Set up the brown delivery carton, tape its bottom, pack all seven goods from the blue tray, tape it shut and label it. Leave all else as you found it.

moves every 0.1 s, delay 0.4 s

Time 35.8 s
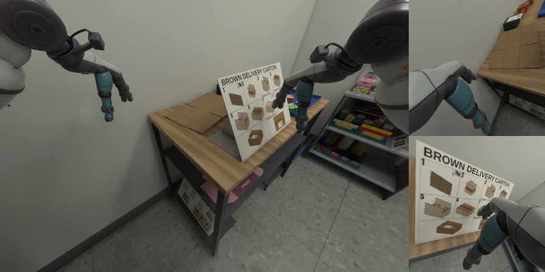C538 R568554352499600500495500600119t521486652i530630654m506630655e653563275 L427550357500600500506500400119t522514652i530370654m506370654e346548269

hold
R500498500 L500498500
R500492500e502489497 L500492500e505504504
R500485499e503478495 L500484499e508503506
R500477499e504471494 L500478499e509496506
R500474499e502471497 L500474499e509491506
R500468500501500500500e500469499 L501469500501500500500e510488508
R500472500e500473498 L500472500e508487506
R500476500e500476498 L500476500e507486504
R500479500e501477497 L500478500e506485503
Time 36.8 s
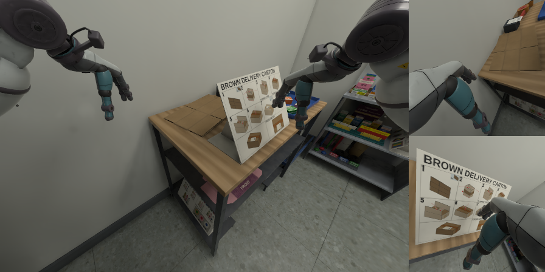C538 R568554353500600500495500600119t521486652i530630654m506630655e653561275 L427549358501600500506500400119t522514652i530370654m506370654e349553272

R500480500e501477497 L500480500e505485502
R501480500e500478497 L500480500e505485503
R500480500e500479497 L500480500e505486502
R500479500e500477497 L500479501e506485502
R500478500e500476497 L500478500e506484502
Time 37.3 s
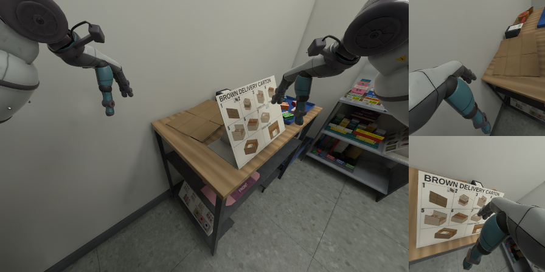C538 R568551355500600501495499600119t521486652i530630654m506630655e653558277 L427547360501600501506501400119t522514652i530370654m506370654e352558278

R500478500e500476497 L500478500e506484502
R500480500e501476496 L500479500e507485502
R500483501e501477494 L500484501e506488500
R500490501e502482494 L500491501499500500500e506493500
R500498501499500500500e501491496 L500499501e506501501
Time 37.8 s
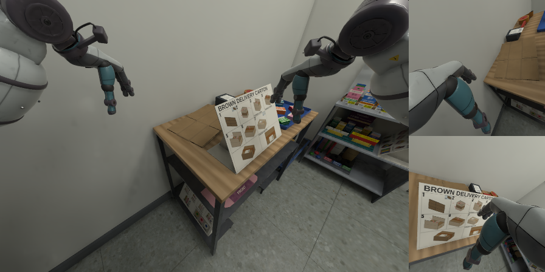C538 R568552358500600501495499600119t521486652i530630654m506630655e653558278 L426547363501600501506501400119t522514652i530370654m506370654e355562281

Le504505502
hold
hold
hold
hold
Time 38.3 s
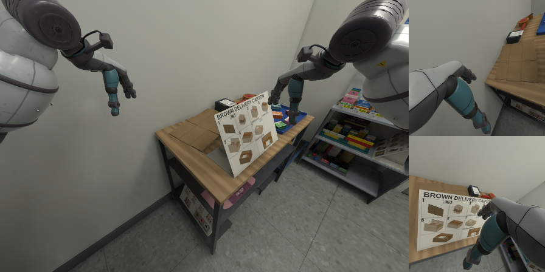C538 R568555361500600500495500600119t521486652i530630654m506630655e653559279 L426551366501600500506500400119t522514652i530370654m506370654e358568284

Lt500502500i500497499m500499500
Lt500510496i500488494m500493496
Lt499519490i500479486m500483489
Lt500523485i500475480m500480486
Lt499520484m500481485
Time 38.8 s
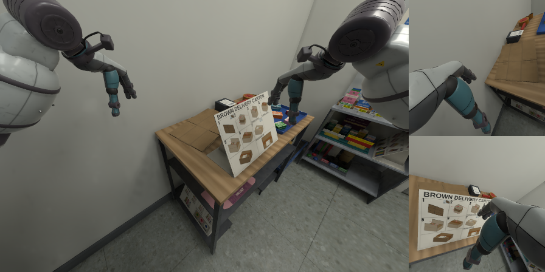C538 R568555361500600500495500600119t521486652i530630654m506630655e653559279 L426551366501600500506500400119t522514652i530370654m506370654e358568285

Lt501512489i500492491m500490491
Lt500506494i500496496m500491492
Lt498502497m500495495
Lt500501498i500498498
Rt500498500i500503499m500501500
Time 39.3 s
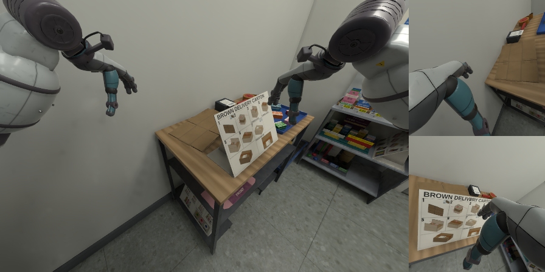C538 R568555361500600500495500600119t521486652i530630654m506630655e653559279 L426551366501600500506500400119t521539637i530344635m506348640e358568284

Rt500490496i500512494m500507496
Rt499481490i500521487m500515490
Rt500476483i500524481m500525482
Rt501480484i500519482m500522482
Rt499488489
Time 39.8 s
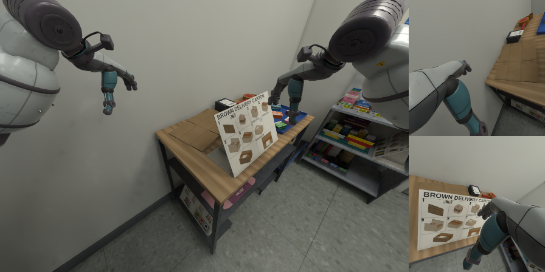C538 R568555361500600500495500600119t521486652i530630653m506630655e653558279 L426551366501600500506500400119t521545630i530340630m506340631e358568284

Rt499495494
Rt500498497m500502498
hold
B500499500
B500497501
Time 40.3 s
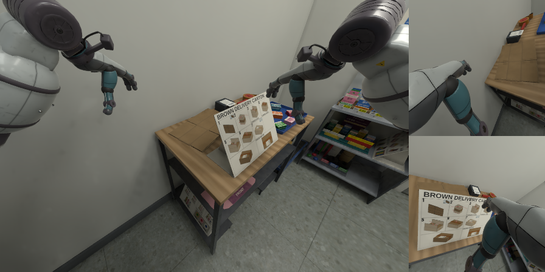C538 R568555361500600500495500600119t521457633i530659632m506658633e653558279 L426551366501600500506500400119t522545630i530340630m506340631e358568284

B501493503
B501489505
B501486507
B501483508
B502479509
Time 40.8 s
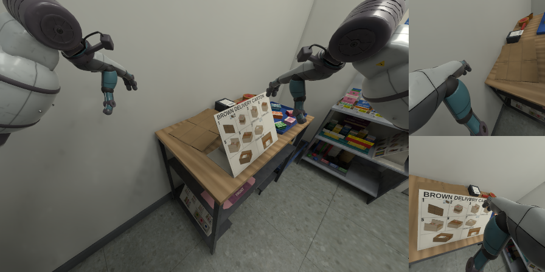C538 R568555361500600500495500600119t521455630i530660631m506660631e653558279 L426551366501600500506500400119t522545630i530340630m506340631e358568285

B502476511
B502473512
B503471513
B503468514
B503466516
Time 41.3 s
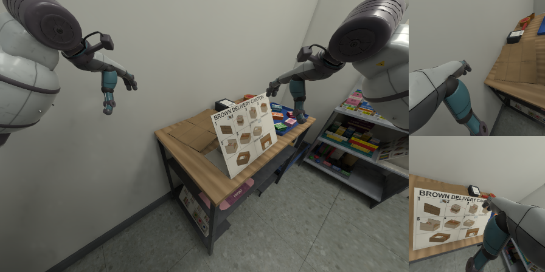C538 R568555361500600500495500600119t521455630i530660631m506660631e653559279 L426551366501600500506500400119t522545630i530340630m506340631e357568285

B503464516
B504462517
B504461518
B504460519
B503459518
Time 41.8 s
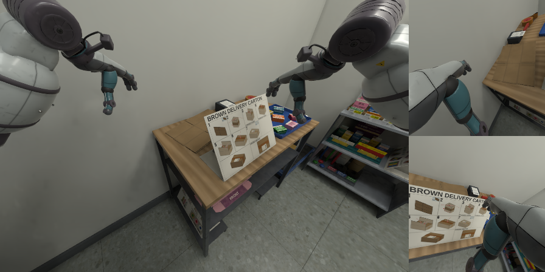C538 R568555361500600500495500600119t521455630i530660631m506660631e652558278 L426551366501600500506500400119t522545630i530340630m506340631e357568285

B504458518
B504458519
B504458520
B504458519
B504458518
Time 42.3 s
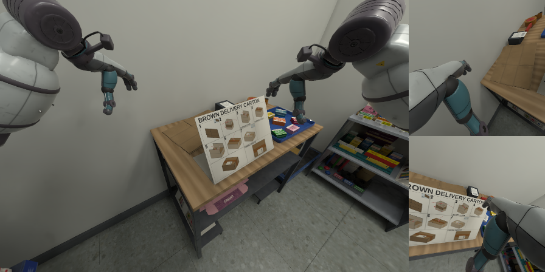C538 R568555361500600500495500600119t521455630i530660631m506660631e653558279 L426551366501600500506500400119t522545630i530340630m506340631e358568284

B504460518
B503461518
B503463517
B503464516
B503467515
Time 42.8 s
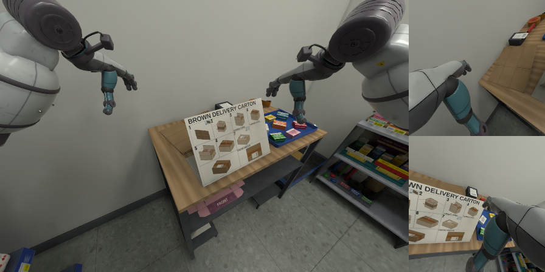C538 R568555361500600500495500600119t521455630i530660631m506660631e652558278 L426551366501600500506500400119t522545630i530340630m506340631e356568285

L500500500 B503469514
B503472513
B502474512
B502477510
B501480508
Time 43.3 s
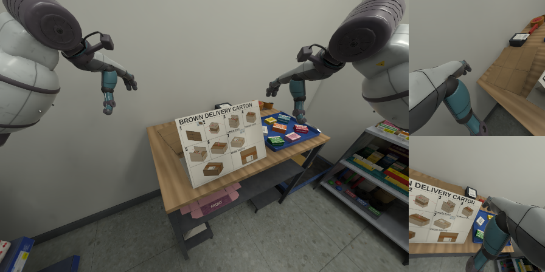C538 R568555361500600500495500600119t521455630i530660631m506660631e652558278 L426551366501600500506500400119t522545630i530340630m506340631e357568285

B501484507
B501487506
B501491505
B501494503
hold
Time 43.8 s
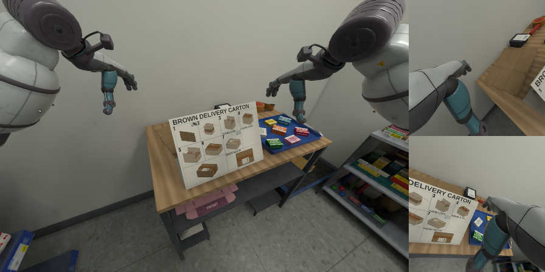C538 R568555361500600500495500600119t521455630i530660631m506660631e652558279 L426551366501600500506500400119t522545630i530340630m506340631e357568285

B501497501
B501495503
B502490505
B504485508
B505480510
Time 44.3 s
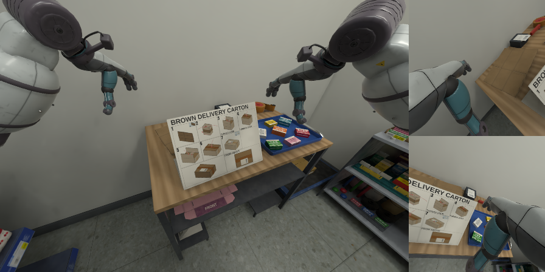C538 R568555361500600500495500600119t521455630i530660631m506660631e653558279 L426551366501600500506500400119t522545630i530340630m506340631e358568284

B506477512
B507474513
B508471515
B509468517
B509465519
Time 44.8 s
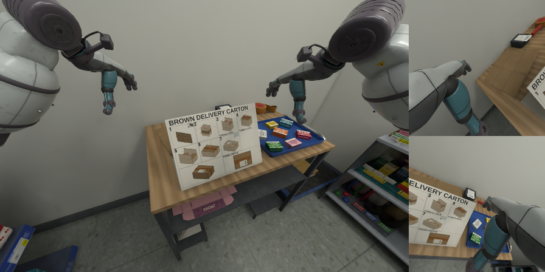C538 R568555361500600500495500600119t521455630i530660631m506660631e652558278 L426551366501600500506500400119t522545630i530340630m506340631e357568285

B510463520
B510461521
B511460521
B511460521
B511459522
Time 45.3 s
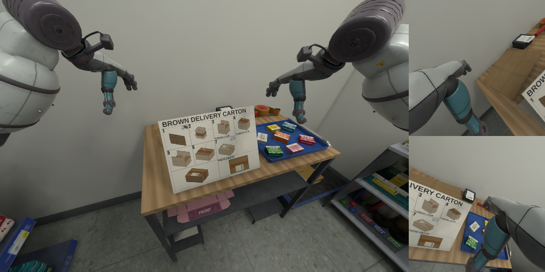C538 R568555361500600500495500600119t521455630i530660631m506660631e652558278 L426551366501600500506500400119t522545630i530340630m506340631e357568285

B511459522
B511459522
B511461520
B511462520
B510464519
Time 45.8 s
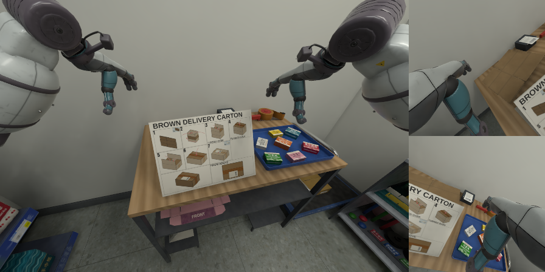C538 R568555361500600500495500600119t521455630i530660631m506660631e652558277 L426551366501600500506500400119t522545630i530340630m506340631e357568285

B509467518
B508469516
B507472515
B507475513
B506479511
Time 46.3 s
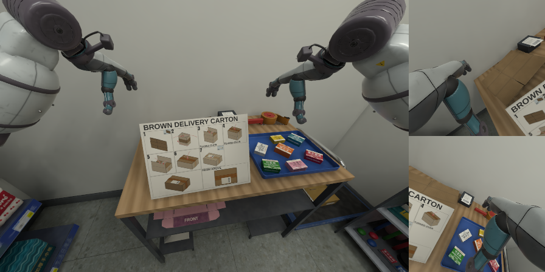C538 R568555361500600500495500600119t521455630i530660631m506660631e652558278 L426551366501600500506500400119t522545630i530340630m506340631e357568285

B505483509
B503488507
B502492505
B501496502
hold
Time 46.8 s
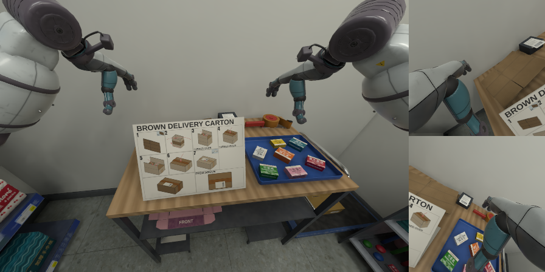C538 R568555361500600500495500600119t521455630i530660631m506660631e652558278 L426551366501600500506500400119t522545630i530340630m506340631e357568285

hold
hold
R498510519499500501500t500503502i500496503m500497502 L514502501497498493500t500497502i500503503m500502503e500494502
R497521539498499502500t500506505i500494506m500494506 L529504501493496487500t500493505i500506506m500506506e500487505
R495529551497498502500t500509509i500494505m500491508 L538506502491495483500t500491509i500509508m500509508e501484506
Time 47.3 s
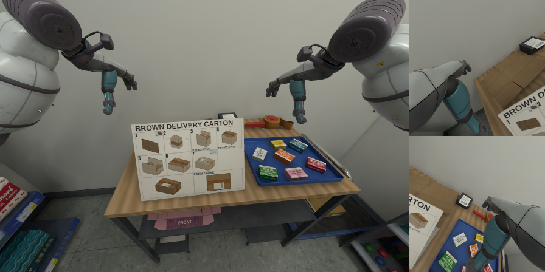C538 R568555361500600500495500600119t521455630i530660631m506660631e653558279 L426551366501600500506500400119t522545630i530340630m506340631e358568285

R496529552498499502500t500505505i500494505m500495505 L538507503491494482500t500489509i500510509m500510509e501487505
R495527550498499502500t500504505i500494505m500495505 L537506502492494482500t500489509i500511509m500511509e506498507
R495526549499499502500t500503502i500499500m501500500 L536505500492494482500t500490506i500511508m500511508e511509510
R494526549499499502500t500507504i500496502m500497501 L537505500492495481500t500494504i500511508m500511508e515517511
R495528550499499503500t499500500i500499501m500498501 L538507501492495481500t500496502i500511507m500511507e516521510
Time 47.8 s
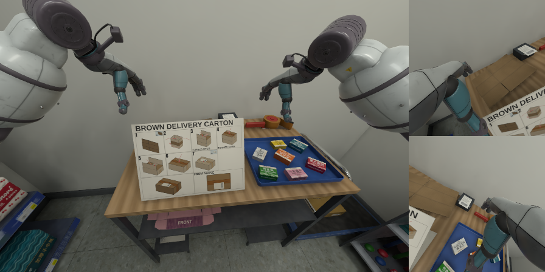C538 R566563375498600496493504600119t521463637i530654636m506653638e648562285 L438552366518598491510489401119t522537637i530348638m506347639e358564286

R495528550499499503500t500500501i500501500m500499500 L538508501492495482500t500498501i500511506m500511506e516521509
R496526547499499502500t500504502i500497501m500497501 L538508501491494483500t500497502i500511505m500511504
R497517530t500499500i500499501m500500501 L537506500491494482500t500494503i500510503m500511501
R499507512t500501501i500498502m500500501 L537506500492494482500t500492505i500509501m500510500
Rt500497498i500501500m500501500 L538507499492495482500t500491505i500508500m500510500
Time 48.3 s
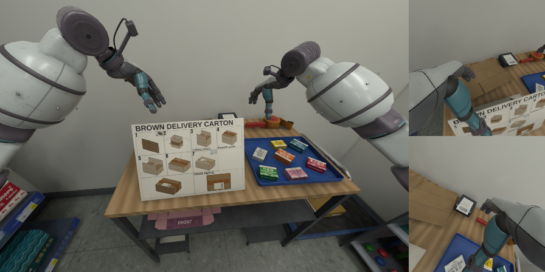C538 R564576400493599491491508599119t521468641i530649640m506649641e637568296 L458555366548586481514471405119t522524646i530365651m506365652e364568291

L536507498493495484500t500490504i500508500m500510500
L523505499495497489500t500489502i500509500m500511500
Lt500489501i500510500m500511500
R499500501 L500500501t500489500i500511500m500511500
Lt500490500i500511500m500510500
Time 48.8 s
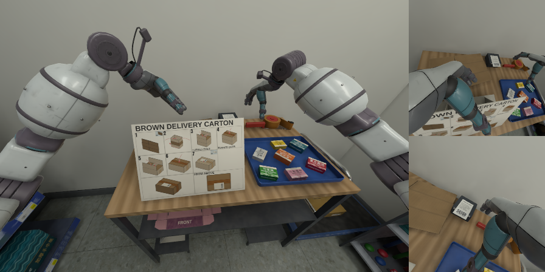C538 R563582410492599490490509599119t521468642i530648641m506649642e631570302 L477557366571566476512455411116t521516651i530380654m506380654e373579295

Lt500490500i500511500m500510500
Lt500489500i500510500m500506500
Lt500490500i500505500m500505500
Lt500490500i500505500m500504500
Lt500490500i500503500
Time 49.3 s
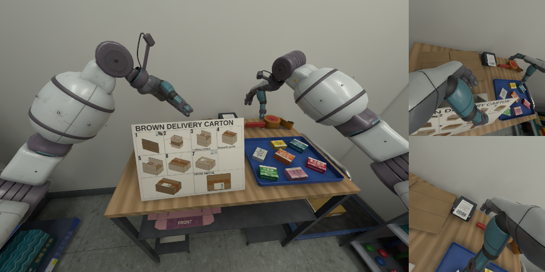C538 R563582410492599491490508599119t521468641i530648641m506649641e631570302 L483558366578558475510450414077t522496654i530398654m506400654e376584295

Lt500499500m500501500
L500501499t500492499i500507499m500505499
L501509495t500498500i500503500m500503500
L501518490t500495500i500504500m500504500
L501523487t500494500i500503501m500504501
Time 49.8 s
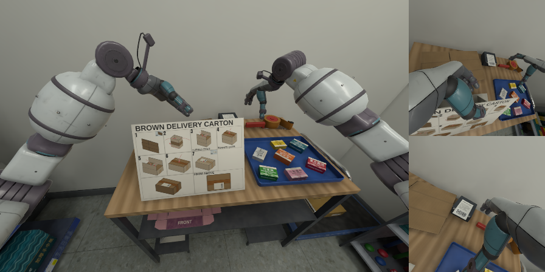C538 R563582410492599491490508599119t521468641i530648641m506649641e631570302 L483558366578558475510450414053t522481654i530408655m506407654e375584295

L501523487t500491500i500504500m500504500
L501521488t500495500i500504500m500505500
L501518490t500496500
L501511493i500502500m500501500
Lt500492498i500505499m500502499
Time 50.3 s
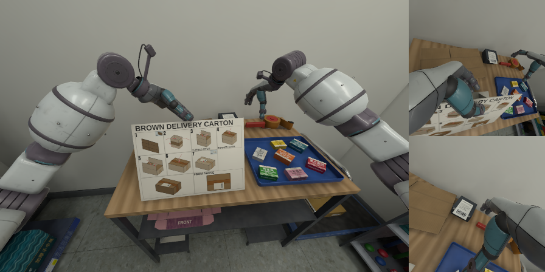C538 R563582410492599491490508599119t521468641i530648641m506649641e631570302 L483565362578558475510450414040t522474653i530414655m506413655e374588291

Lt499498500i501500500m499500500
Lt500497500i500502500m500501500
Lt500502501i500500501m500500501
Lt500498500i500504500m500504500
Lt500496500i500505500m500505500
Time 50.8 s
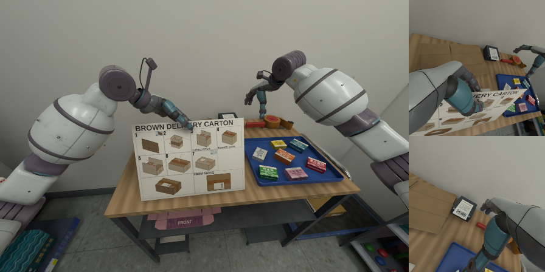C538 R563582410492599491490508599119t521468641i530648641m506649641e631570302 L484571358578558475510450414027t522465652i530420654m506417654e372592287

Lt500495500i500506500m500505500
Lt500496500i500505500m500505500
Lt500496500i500505500m500505500
Lt500496500i500506500m500505500
Lt500496500i500506500m500505500
Lt500496500i500506500m500505500
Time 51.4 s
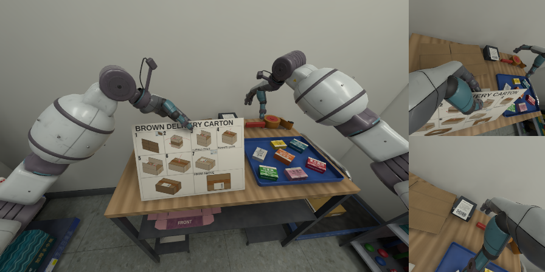C538 R563582410492599491490508599119t521468641i530648641m506649641e631570302 L484571359577558475510450414019t522462653i530424655m506422654e372592287

Lt499496500i500505500m500505500
Lt499496500i500502500m500505500
Lt500499500i500503499m500501500
Lt501489496i499510496m500502498
Lt502479492i499516493m501505496
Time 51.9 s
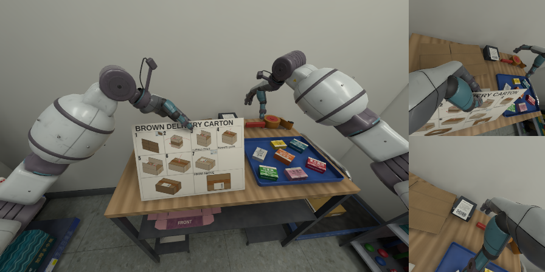C538 R563582410492599491490508599119t521468641i530648641m506649641e631570302 L484571359577558475510450414005t522456653i530433655m506430655e372592287

L500500500t503473489i499520491m501508496
hold
Li499520491
L500499500
L500497500
L500495500
L499494500
L499494500
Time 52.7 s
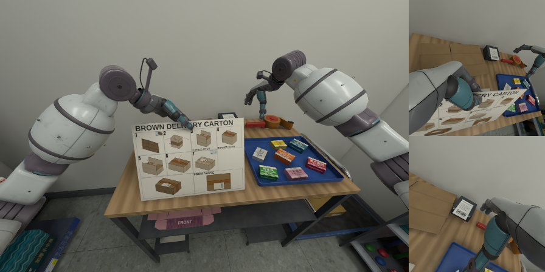C538 R563582410492599491490508599119t521468641i530648641m506649641e631570302 L484571359578558475510450414000t522453653i529435655m506435653e372592287

L500494500
L500494500
hold
hold
hold
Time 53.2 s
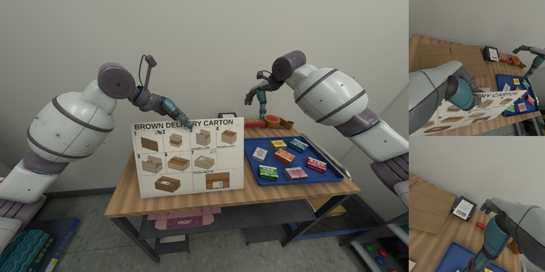C538 R563582410492599491490508599119t521468641i530648641m506649641e631570302 L484569359577558475510450414000t520453653i525436654m506435653e372591288

L496487497
L492474495
L488467494
L487471494499500500500
L480476496499498500500
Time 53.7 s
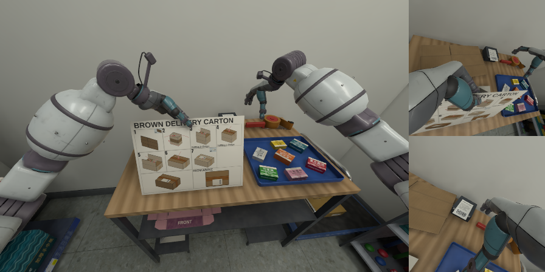C538 R563582410492599491490508599119t521468641i530648641m506649641e631570302 L484568359577558475510451414000t520453653i525436654m506434654e372590288

L472481497499496500500e482486489
L461488499499494500500
L454493499500493500500
L451498500500493500500
L451498500500493500500
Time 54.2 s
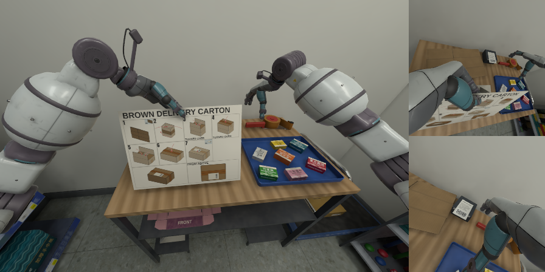C538 R563582410492599491490508599119t521468641i530648641m506649641e631570302 L479556356578558476510450414000t519453653i525436654m506434654e369584290

L451498501499493500500
R500500500 L451498501499493500500t506474489i503520491
R496501501 L451498501499492500500
R489503503500499500500 L451498500500492500500i501519492
R473509508500498500500 L451498500500493500500t505473489i498515493
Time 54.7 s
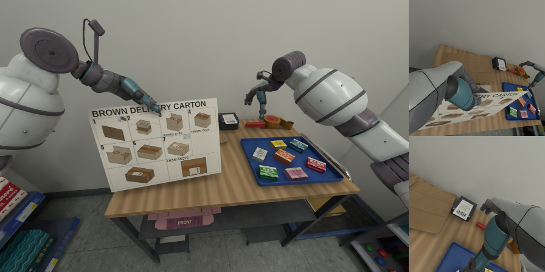C538 R563582410492599491490508599119t521468641i530648641m506649641e631570302 L456552356580558486521450416000t519453653i525436654m506434654e356580276

R459514512500497499500 L451498501500493500500i496512495
R448518515500496499500 L452498504500492500500
R447517515500496499500 L453499506499492500500t508473489i498513494m500510495
R448517515500496499500e463509522 L457498508499492500500i499516493
R449517515500496500500 L461498512500493500500
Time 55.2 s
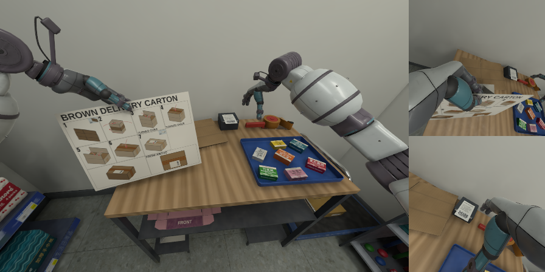C538 R558584412492599491489508599119t521468641i530648641m506649641e628571304 L431551357581558496532450419000t520454653i533439654m507433654e345577260

R448519514500496500500 L466499516500493500500t508473489i497514494m500509496
R449517515501496500500 L468500519500493500500
R448517515501496499500 L468500521500492500500
R448517515501497499500 L470499520500493501500
R448517515501497500500e456504514 L481499513500495500500t509473489i498516493m501508497
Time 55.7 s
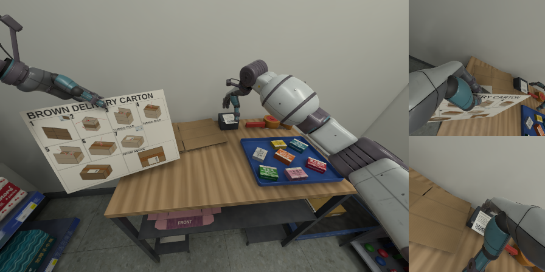C538 R532592419494599489482510598119t521468641i530648641m506649641e610574316 L408550361581558507542450424000t520453653i533438654m506433654e339572250

R449518514501496500500e455504513
R449517514501496500500e454502512
R449517514501496499500
R448517515501496500500
R451516514501497500500e458487509
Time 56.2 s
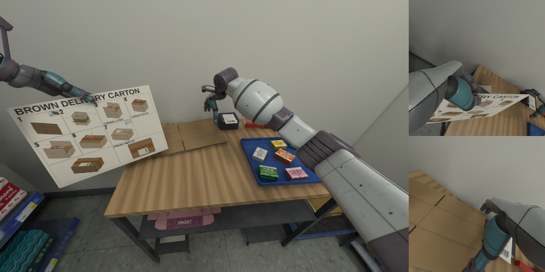C538 R506601427496599489476510597119t521468641i530648641m506649641e589575324 L393550370580558515550450429000t520453653i531437655m505433654e339571251

R468511509501498500500e475487506 Lt510473488i497515493m501509495
hold
hold
hold
hold
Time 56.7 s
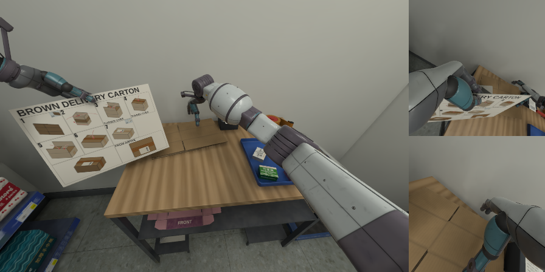C538 R480610434498599488470511595119t521468641i530648641m506649641e565573330 L393550370580558516550450430000t520453653i532438654m506433654e339571251

hold
Lt511473489i499516493m500509496
R499500501 L498500500
hold
hold
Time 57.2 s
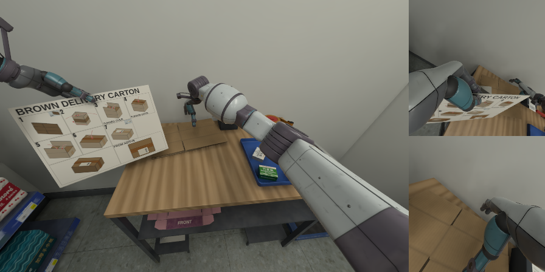C538 R476610435498599489469510595119t521468641i530648641m506649641e562571331 L393550370580558516550450430000t520453652i530437654m506433654e339571251

L500499500
hold
hold
R498512506
R495524512
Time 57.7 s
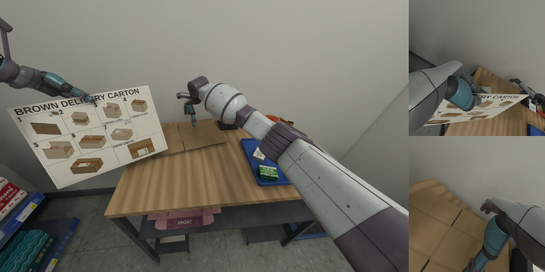C538 R476611435498599489469510595119t521468641i530648641m506649641e562571331 L393550370580558516550450430000t520453652i528437654m506433654e339571250

R493532514
R494530514
R496526509 Lt512472489m501508497
R499521502
R501515493501501500500
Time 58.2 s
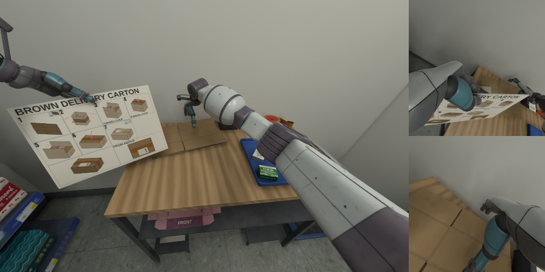C538 R475615437498599489469510594119t521468641i530648641m506649641e559572331 L393550371580558516550450430000t520453652i528437654m506433654e339571251

R503510485m499503499
R503504476m500501500
R504501470500501500500e529517493
R504500467
R504500467
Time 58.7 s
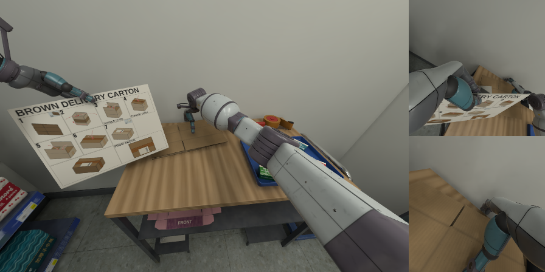C538 R474627440498599489469510595119t521468641i530648641m506649642e555575330 L393550370580558516550450430000t520453653i528437654m506433654e339571251

R504500468499501500500i500500501
R504501468
R504501468
R504500468
R506500467498501500500i501498501e519510491
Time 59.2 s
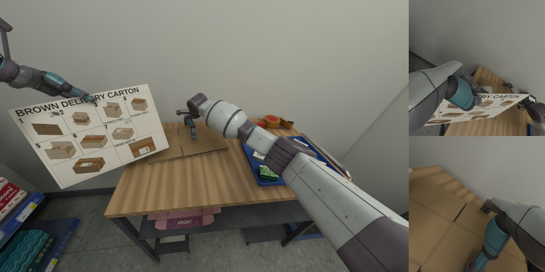C538 R476628426498600491471508595119t521467640i530649640m506650641e569582327 L393550370580558516550450430000t520453653i528437654m506433654e339571251

R508500466499502500500e520511490
R511500464499502500500e523510489
R513501462499503499500e525508488
R515499461498503500500i500498500e525507488
R515500461498503500500e524507487
